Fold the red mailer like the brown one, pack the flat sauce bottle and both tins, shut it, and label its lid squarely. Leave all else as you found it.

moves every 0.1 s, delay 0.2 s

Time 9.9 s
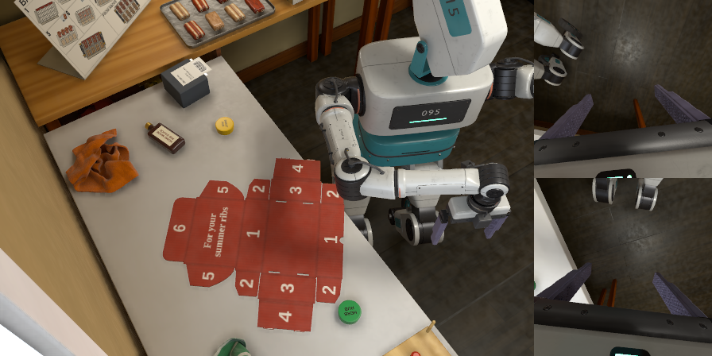C557 R614822410500600500600500510128e542771425 L672808400500600500580500440128e708752465

R499500500 B501500451
B500500444
B500500437
L499500500 B500500431
R499500500 B500500427
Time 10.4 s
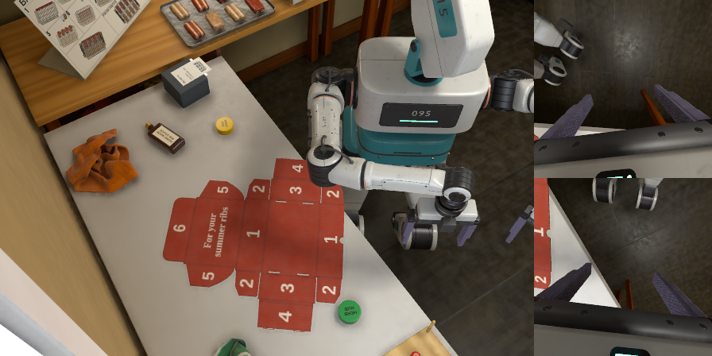C557 R592822408500600500599500490128e524771437 L647808387500600500567500426128e695752443

B500500424
L500500500 B500500421
B500500420
B500500420
B500500422
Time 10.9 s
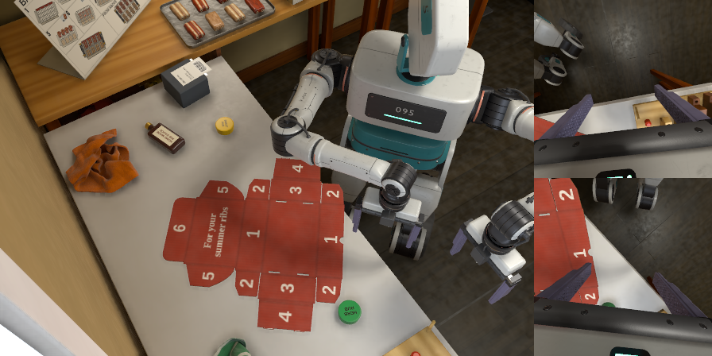C557 R559822414500600500592500461128e503771461 L606808378500600500542500409128e668752417

B500500424
B500500427
B500500431
B500500437
B500500443
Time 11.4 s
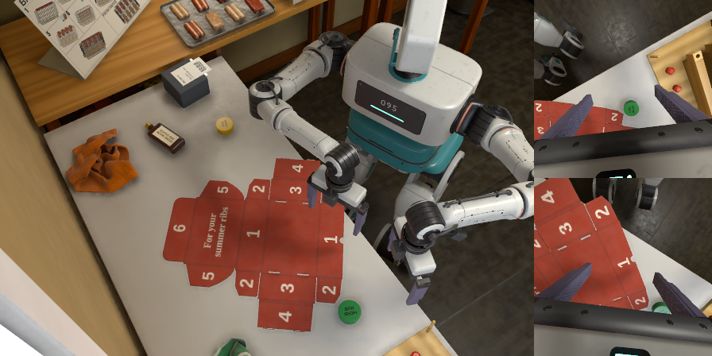C557 R531822429500600500577500436128e491771490 L565808380500600500515500401128e636752401

B500500450
L501500500 B500500458
R501500499 B500500467
B500500476
L501500499 B500500485
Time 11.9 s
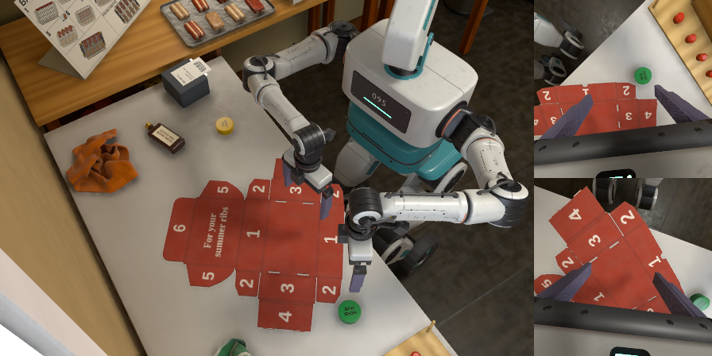C557 R516822442500600500565500424128e487771509 L541808388500600500497500400128e615752395

hold
hold
hold
hold
R500500500 L500500500
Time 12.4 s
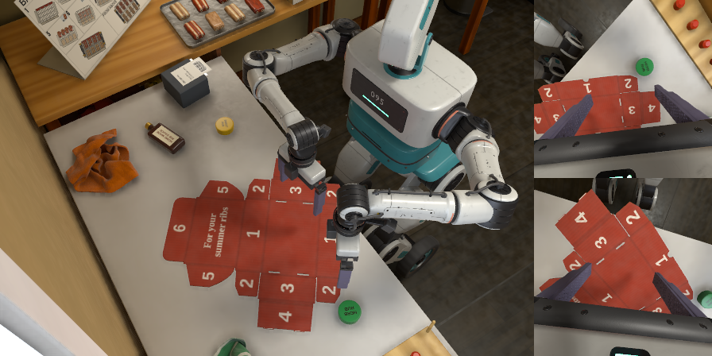C557 R514822444500600500563500422128e487771512 L538808389500600500494500400128e612752395

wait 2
R495501505500504500460 L489506502500500500492
R490503510499508500460 L477513503
R485504515498511499460 L465519504500501500500
R483504518498513499460 L459523505
R482504519498514499460 L457524506500501500500
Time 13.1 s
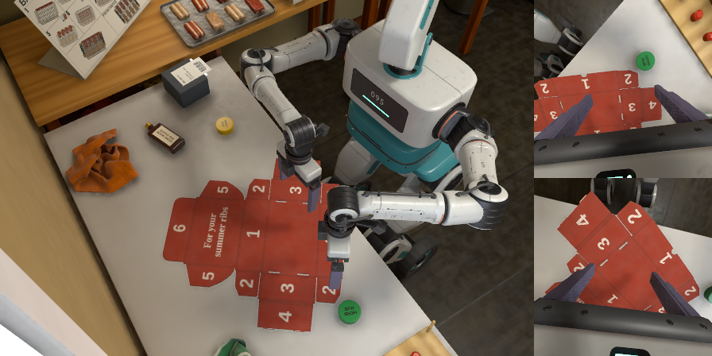C557 R510823449500600498552498414088e483771517 L527814391501600500494500400121e603754396

R482505518498514499460 L457524506
R482504518499514499460 L457524506499501501500e459512516
R482504519499514499473 L458525505499502501500e461515519
R482505519498514500500 L461527504e463520520
R482505519498514500500 L467531504e468522519
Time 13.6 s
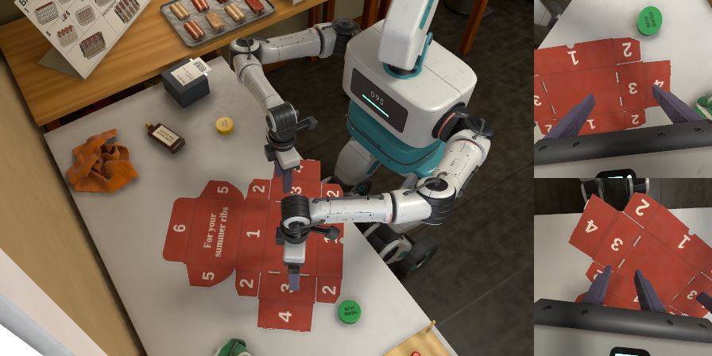C557 R501825458501600495529495405048e476774531 L506826394501600500491500400120e579762404

R482505518499515499500 L479535502e481521511
R482506518499515499500 L490537500e491518503
R482509518498514499500 L497532499
R482514517498513499500 L499524501
R486522512499510500500 L500518500
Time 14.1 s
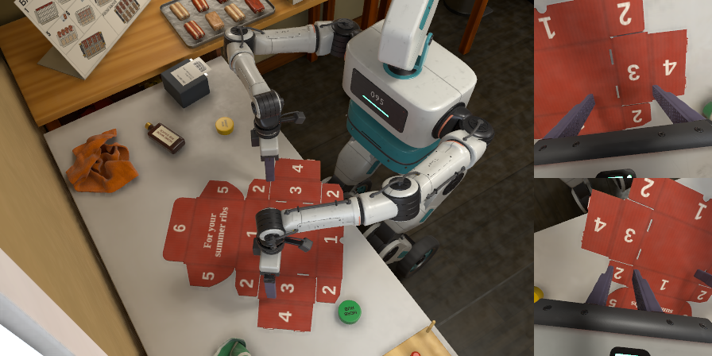C557 R491829468500600491502491400039e472777546 L496845395501600500491500400120e569773410

R492528507500507500500 L500515499
R497527502 L500515499
R498522499 L500518499500500500500
R498513498 L500519499
hold
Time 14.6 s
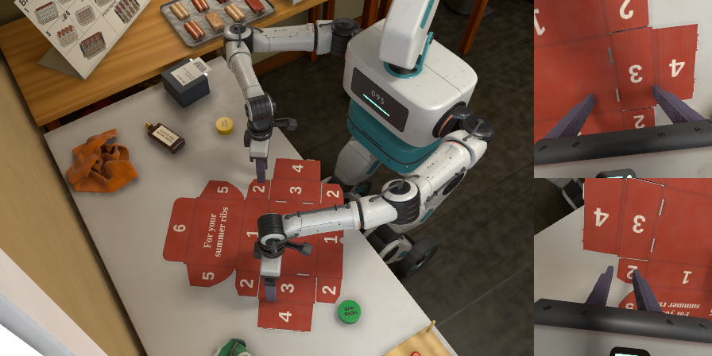C557 R487842472499599490491490401039e470784551 L496848396499600500491500400120e569775409

hold
hold
R499501498
hold
R498502496
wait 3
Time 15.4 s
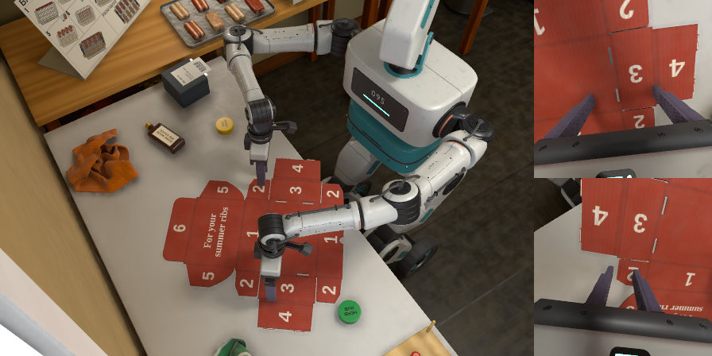C557 R487843472499599489491489401039e470784551 L496848396499600500491500400120e569775409

R498507497
R498512496
R498515494
R498515492
R498510491
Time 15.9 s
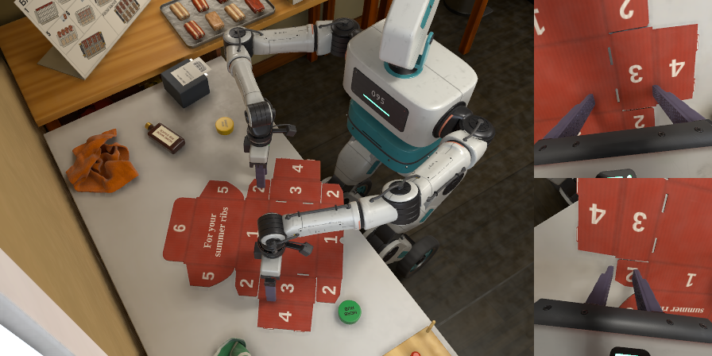C557 R487846470499599489491489401039e471786550 L496848396500600500491500400120e569775409

R498503491
R498498491 L500519499
R498492490
R498484488
R498480486
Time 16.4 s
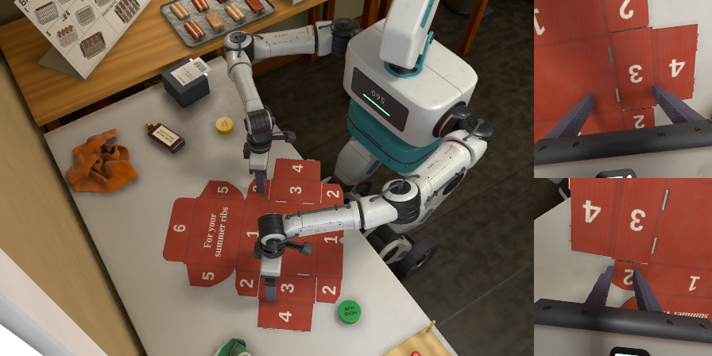C557 R486847469499600492491492401041e471786547 L496848396499600500491500400120e569775409

R499480483
R499482480
R498486478
R498489477497500500500
R498493476496500500500
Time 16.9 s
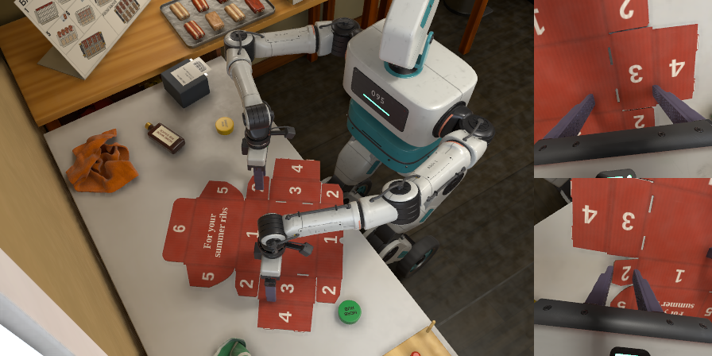C557 R486836464499600492491492401040e472781541 L496848395499600500491500400120e569775409

R498496475495500500500
R498499475494500500500
R498503475494500500500
R498507475495500500500
R498510476495500500500
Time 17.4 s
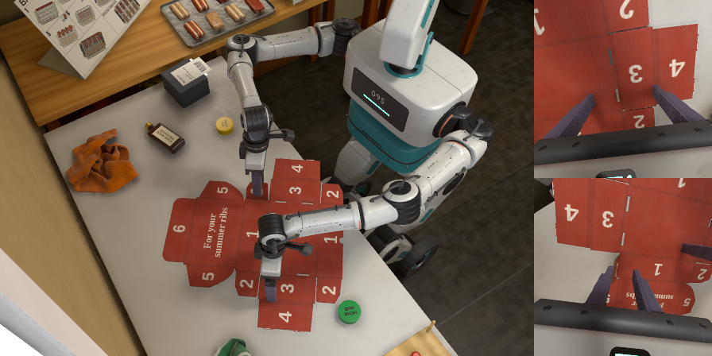C557 R485830453498599486491486401040e474779534 L496848395499600500491500400120e569775409

R498513478495500500500
R498516480496500500500
R498519482496500500500
R498521484496500500500
R498520486496500500500
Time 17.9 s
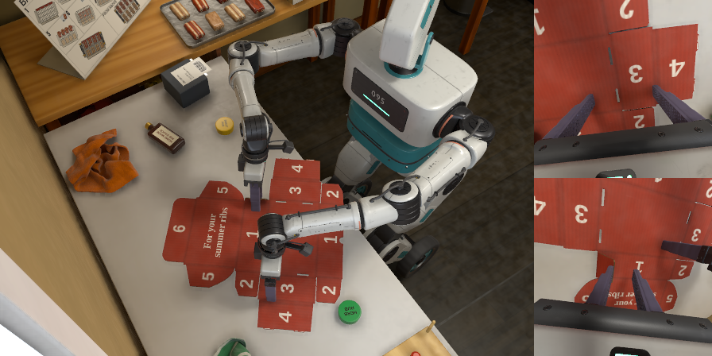C557 R484833441497597477491477403039e475782530 L496848395499600500491500400120e569775409

R498519487496500500500
R498517491496500500500
R499514494497500500500
R499509497
hold
